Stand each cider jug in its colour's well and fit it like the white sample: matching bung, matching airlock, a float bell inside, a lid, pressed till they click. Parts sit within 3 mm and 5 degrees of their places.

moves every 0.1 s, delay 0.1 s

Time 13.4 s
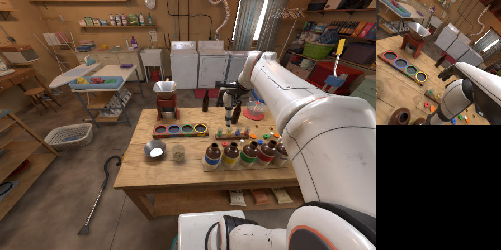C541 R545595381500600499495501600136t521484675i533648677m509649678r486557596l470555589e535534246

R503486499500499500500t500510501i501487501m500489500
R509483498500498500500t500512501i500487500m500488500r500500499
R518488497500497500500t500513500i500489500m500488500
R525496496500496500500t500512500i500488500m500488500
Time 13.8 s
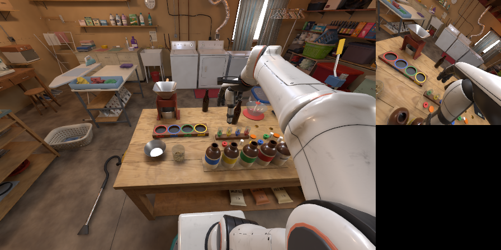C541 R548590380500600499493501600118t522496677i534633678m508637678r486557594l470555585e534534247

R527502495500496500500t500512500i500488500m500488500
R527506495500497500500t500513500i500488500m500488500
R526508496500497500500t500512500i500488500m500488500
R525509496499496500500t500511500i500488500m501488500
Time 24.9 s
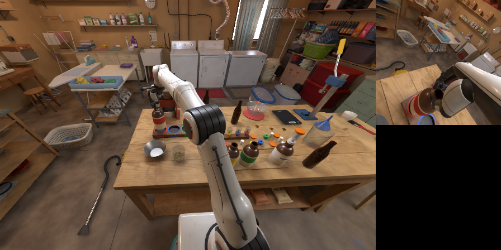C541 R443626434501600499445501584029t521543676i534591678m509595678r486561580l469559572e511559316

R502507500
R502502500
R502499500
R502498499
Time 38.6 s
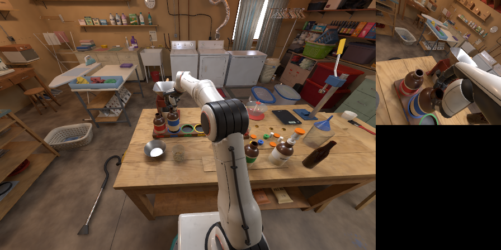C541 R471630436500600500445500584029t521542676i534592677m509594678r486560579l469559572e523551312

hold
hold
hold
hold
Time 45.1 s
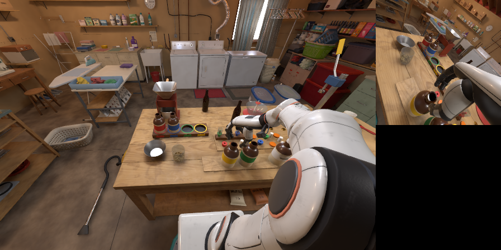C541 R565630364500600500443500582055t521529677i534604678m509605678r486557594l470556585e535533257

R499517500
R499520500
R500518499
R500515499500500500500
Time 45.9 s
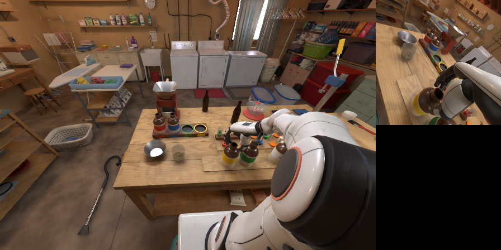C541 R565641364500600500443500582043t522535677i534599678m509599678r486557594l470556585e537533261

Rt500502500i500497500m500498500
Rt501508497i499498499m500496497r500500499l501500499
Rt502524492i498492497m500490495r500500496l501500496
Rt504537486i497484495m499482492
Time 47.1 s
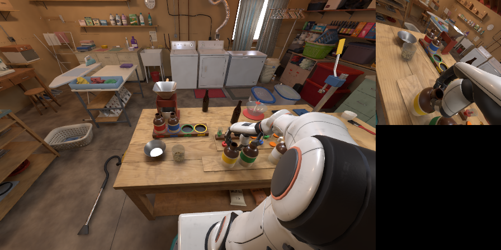C541 R565641364500600500443500582030t522542676i533592677m508594678r486558583l470558575e537533261

hold
R499489501500501500500t500525492r499502499l500501499
R497479505500502500500
R491474515500505500500t501529490i498487496m500484494r500502499
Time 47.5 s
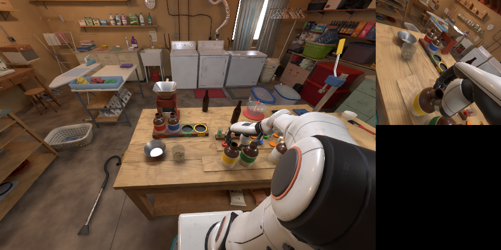C541 R565639364500600500444500583030t522542676i533592677m508595678r486559580l469559573e536533259

R485473527500507500500t502533489i498485496m500481493
R480479538500509500500t503536487i498483495m500480492
R477485546501510500500
R475489549502510500500m499479491
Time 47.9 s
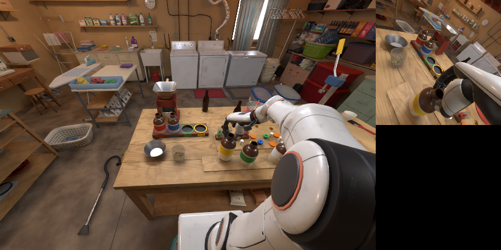C541 R559631375500600499452501588029t521543676i534592678m509595678r486561580l469560572e537533261

R474489549502510500500
R473489550502511501500
R474489550502511500500
R475489549503511500500
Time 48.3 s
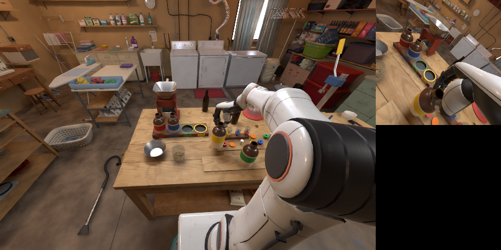C541 R547627399500600498469502595029t521542676i534591677m508594678r486561580l469560572e540534275

R475489549503511500500
R474489549502511500500
R474490549502510500500
R476492547503510500500
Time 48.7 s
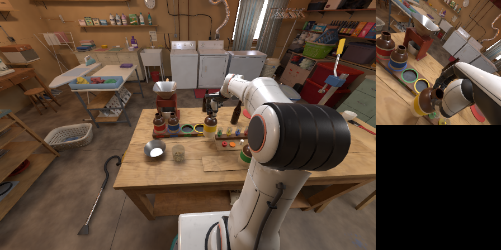C541 R535624421500600498485502599029t521542676i534591677m508594678r486561580l469560572e539538291

R479495542503509500500
R484503532502507500500
R489510522502505500500
R495513511
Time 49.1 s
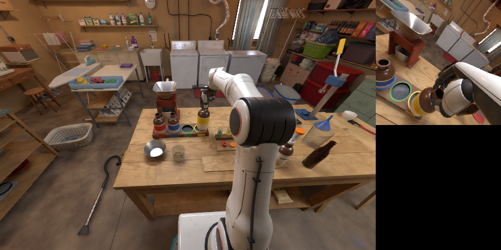C541 R527625437499600498497502600029t521542676i534591677m508594678r486561580l469560572e536544303

R500509503
R502505499
R502501499
hold
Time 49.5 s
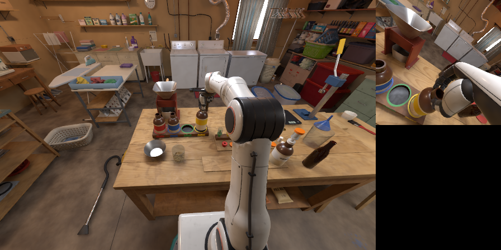C541 R526630440499600500498500600029t521542676i534591677m508594678r486561580l469560572e536545305

hold
hold
hold
hold
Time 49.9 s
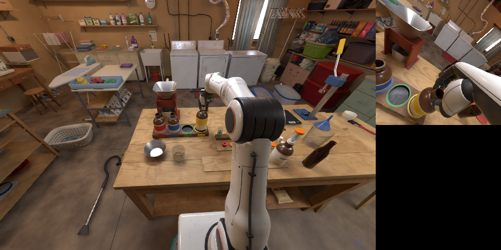C541 R526630440499600500498500600029t521542676i534591677m508594678r486561580l469560572e536545305

R501497498
R502497497
hold
hold
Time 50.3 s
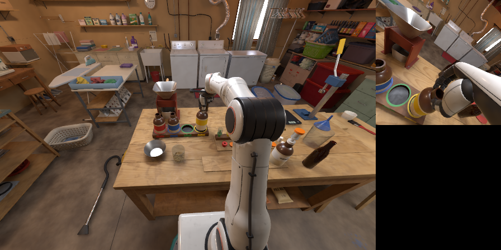C541 R526630439499600500498500600029t521542676i534591677m508594678r486561580l469560572e536545304

hold
R500497499
hold
hold
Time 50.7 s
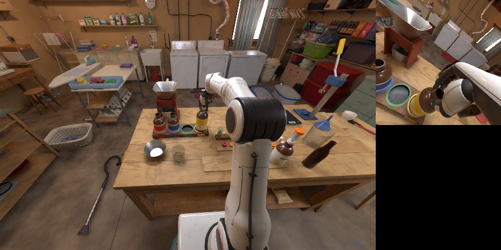C541 R526630439499600500498500600029t521542676i534591677m508594678r486561580l469560572e536545304

R497499499501501499500
R495501500502500498500
R496502499502500499500
R499502499
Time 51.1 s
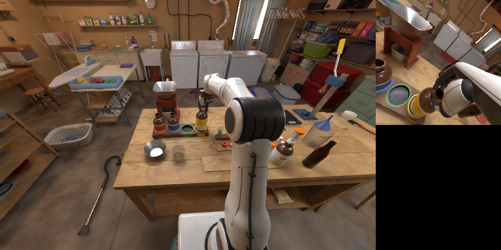C541 R525631439501600501498499600029t521542676i534591677m508594678r486561580l469560572e535544304

R500505499
R501508499
R501510499
R501509499
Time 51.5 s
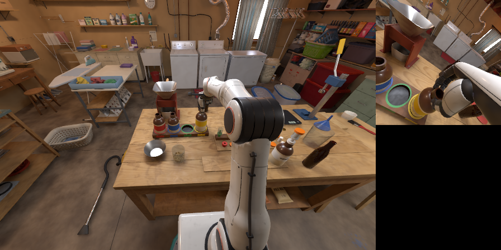C541 R525635440501600502498498600029t521542676i534591677m508594678r486561580l469560572e535545305

R500509498
R500508498
R500506499
R501504499
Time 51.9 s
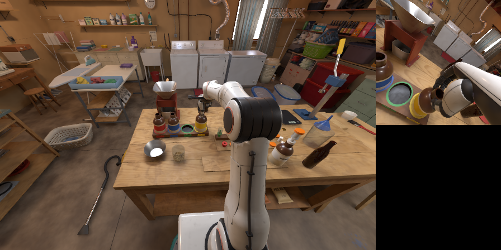C541 R525641439501600502498498600029t521542676i534591677m508594678r486561580l469560572e535546306

hold
hold
hold
R500500499
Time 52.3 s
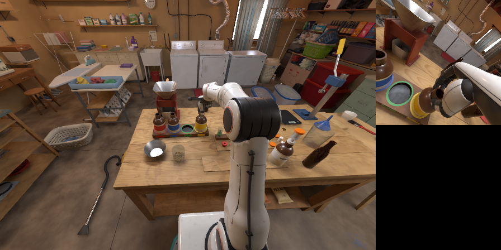C541 R525641440501600502498498600029t521543676i534591677m508594678r486561580l469560572e535546306

R500502499
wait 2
R501502498t502527491i498488496m500484494
R501501498t501509498i499496499m500494498
R501499498t500499500i500501500m500501500
R501498498t500499500i500501500m500501500
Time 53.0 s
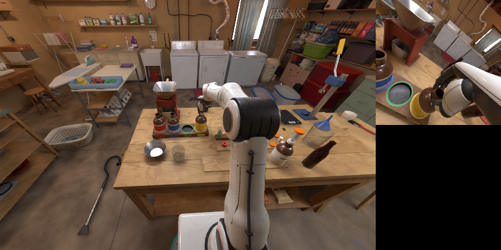C541 R525642440501600502498498600031t521542676i534593678m508596678r486561580l469560572e535546307

R501496498t500498500i500501500m500501500
R501493498t500498500i500501500m500501500
R501482498t500493500i500505500m500505500r500499502l500499502
R502473497t500489500i499511500m500510499r500496504l500500504
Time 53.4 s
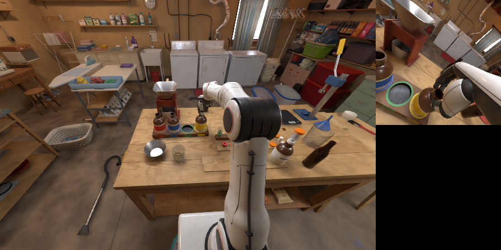C541 R525638439501600502498498600039t521538676i535597678m508599679r486560580l469559573e535545305

R509470490i499511500r500498508l500498505
R517474480i499505500m500502500r500499506l501497508
R527481470i500499500r500500504
R533488464499501500500r500500503l501498504
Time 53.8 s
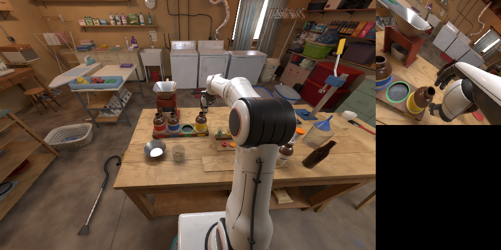C541 R531627432501600503498497600055t521529676i534605678m508606678r486558588l469556581e537540296

R537494461r500500503l501500502
R536496462r500500503l501500502
R536496461r500500503
R536496461498501500500r500500503
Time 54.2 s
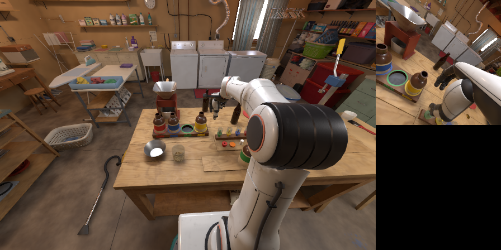C541 R547625416501600503499497600054t521529676i534604678m508605678r486557592l470556584e540535281

R536496461
R536496461
R536496461
R536496461498501500500
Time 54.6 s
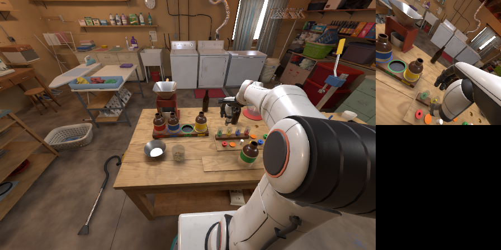C541 R562623400500600502500498600054t521529676i534604678m508605678r486557594l470556584e540533269

R537497460
R536497461
R536496461
R536496462
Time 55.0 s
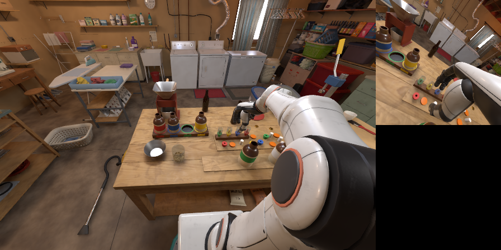C541 R578622383500600502501498600054t521529676i534604678m508605678r486557594l470556584e536533259

R536498462498501500500
R535502463
R528509470
R520517479
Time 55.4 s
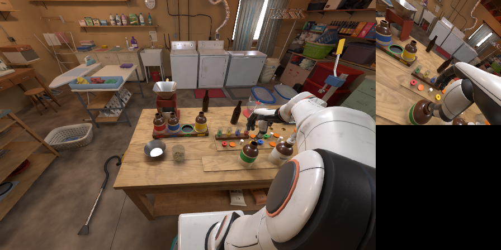C541 R592623368499600502502498600054t521529676i534604678m508605678r486557594l470556584e533533256

R511518489
R504514496
R500508499
R499504500
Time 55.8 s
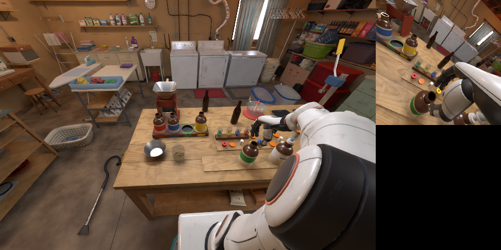C541 R595629365499600500502500600054t521529676i534604678m508605678r486557594l470556584e534533257

hold
R500500500
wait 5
R499500500
hold
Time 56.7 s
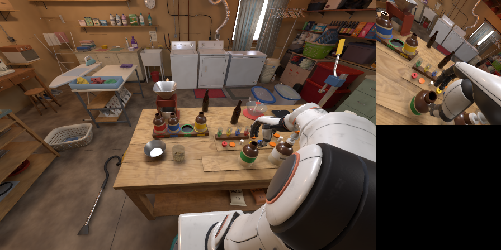C541 R595629365500600500502500600054t521529676i534604678m508605678r486557594l470556584e534533258

hold
hold
R499508501
R498517502
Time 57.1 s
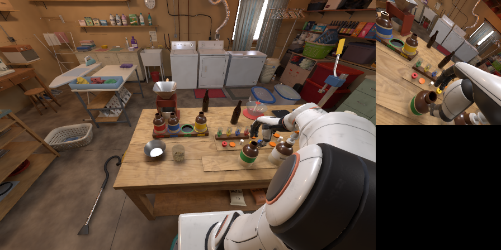C541 R594631366500600500502500600054t521529676i534604678m508605678r486557594l470556584e535533258

R498521501
R500519500
R500515500
R500511499t500502501i500497500m501497500
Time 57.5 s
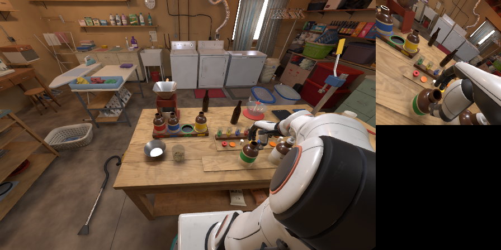C541 R594639366500600500502500600054t521529676i534604678m508605678r486557594l470556584e537533261

R500507499t500507501i500492500m501491500
R500503500t500511500i500488500m500488500
R499501500t500512500i500488500m500487500
Rt500500499i500501500m500500499
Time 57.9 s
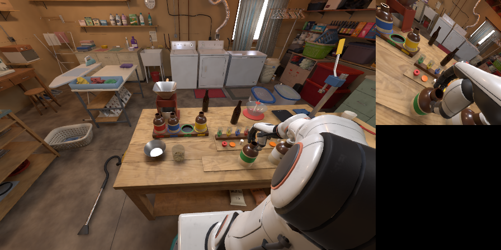C541 R594641366500600500502500600033t521538677i534593678m509594679r486557594l470556584e538533261

Rt501508497i499499498m500497497r500500498l500500499
Rt502524492i498491496m499490494r500500496l500500496
Rt504536487i498483495m499482493r500500496l501500496
Rt503534488r500500496l501501496
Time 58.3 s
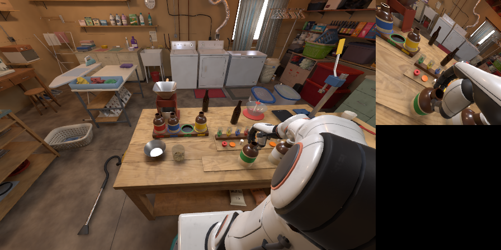C541 R594641366500600500502500600030t522542675i533592677m509594677r486557590l470556581e538533261

Rt502528491i498486497m499484495r499500496l501501496
Rt502523494i498489498m499487496r499500496
Rt502523493r500501496l500501497
R500498499i498490497r500501496l500501497
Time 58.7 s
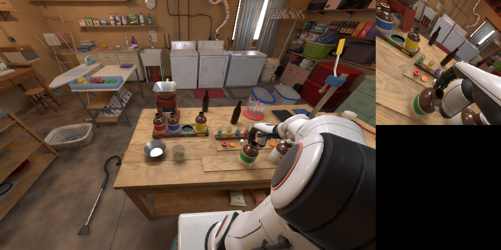C541 R594641366500600500502500600030t522541676i533592678m508594677r486557585l470557577e537533261

hold
Rm500487495r500501497l500501497
hold
Ri499489497r499502498l500501498
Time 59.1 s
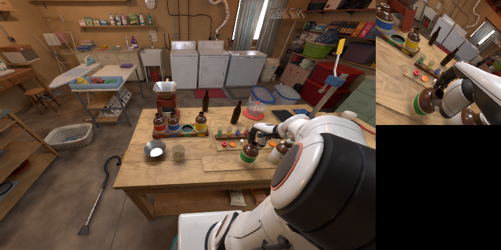C541 R594641366500600500502500600030t522541675i533592678m509594677r486559581l469559573e537533261

R499494500
R498485500
R491477502500501500500t501525492i498488496m500486495r500502499
R481476506t501529490i498490496m500483493
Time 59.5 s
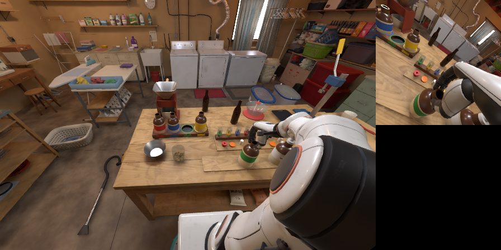C541 R592637366499600500502500600029t522542675i533589677m509594678r486560580l469559572e535533259

R468478511t501533489i498488496m500481493
R457483515t502534488i498487496m499480492
R451488516500501500500
R450492517
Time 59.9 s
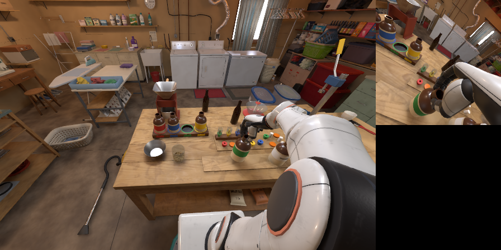C541 R578631371500600500503500600028t522543676i533589677m508594678r486561580l469559572e533533254

R450493518
R450493519
R450492520501501501500
R451492521
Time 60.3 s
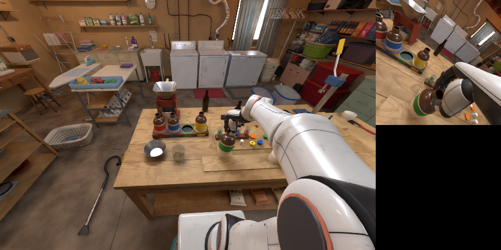C541 R557629379501600499504501600028t522543676i533589677m508594678r486561580l469559572e534534250

R451492522
R452493523501501502500
R454493524t501533487m500480491
R454493526
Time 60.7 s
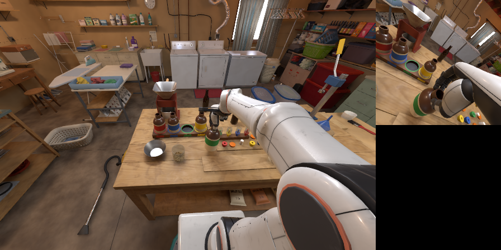C541 R533626391500600500506500600028t522543675i533589677m508594678r486561580l469559572e537533258

R456492527500501501500
R459493528
R462493530
R466493531
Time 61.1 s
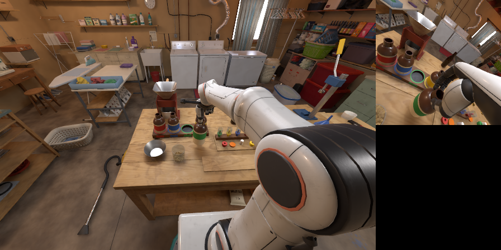C541 R514624403500600499507501600028t522543675i533589677m508595678r486561580l469559572e535534271

R470493532
R475493532502501501500t500533488
R481493533
R486493533
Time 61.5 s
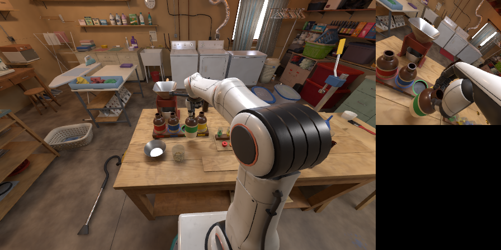C541 R503623418500600499508501600028t522543675i533589677m508595678r486561580l469559572e531537286

R491495535501500500500
R494497540501501500500
R496503537
R499511527
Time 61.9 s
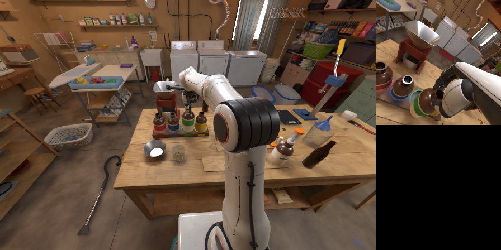C541 R498623434500600499509501600028t521543675i533589677m508595678r486561580l469559572e527544301

R500514515
R501511505
R502506500
R502502498
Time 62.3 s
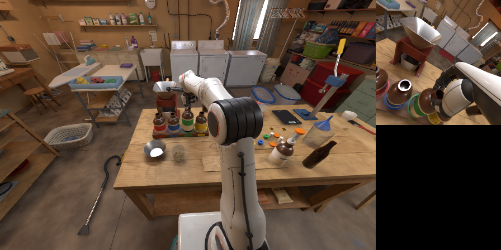C541 R498630438500600499509501600028t521543675i533589677m508595678r486561580l469559572e526546305

R502499499
hold
hold
hold
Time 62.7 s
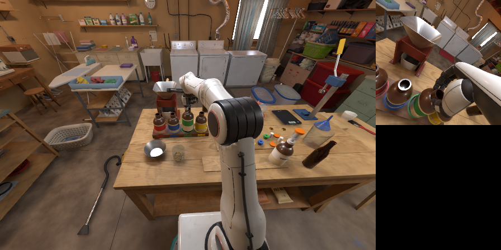C541 R498630438500600500509500600028t521543675i533589677m508595678r486561580l469559572e526546305

hold
hold
R502497498
hold
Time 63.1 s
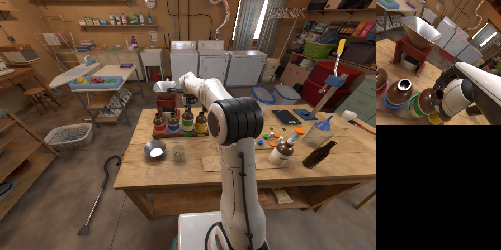C541 R498630438500600500509500600028t521543675i533589677m508595678r486561580l469559572e526546305

hold
Rt500533488i498488496m500479490
hold
hold
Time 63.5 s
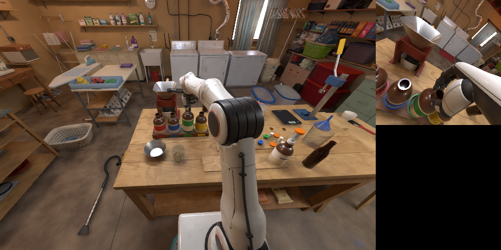C541 R498630438500600500509500600028t521543675i533589677m509595678r486561580l469559572e526546305

hold
hold
hold
R498498499501500498500
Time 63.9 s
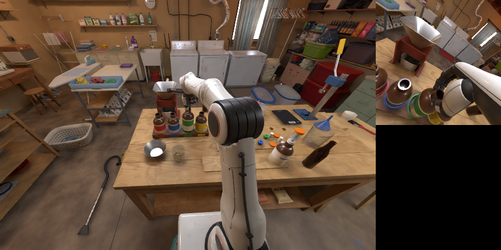C541 R498630438500600500509500600028t520543675i533589677m509595678r486561580l469559572e526546305

R494500499503500497500
R495501499
R499502499501500499500
R501504499
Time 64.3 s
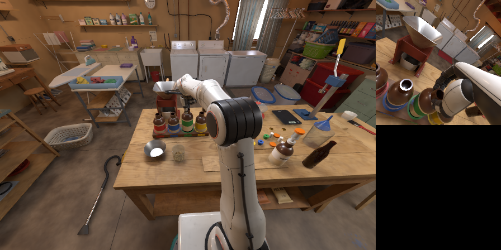C541 R497632438503600503509497600028t520543675i533589677m509595678r486561580l469559572e525546305

R501507498
R501509499
R501510499
R501513498
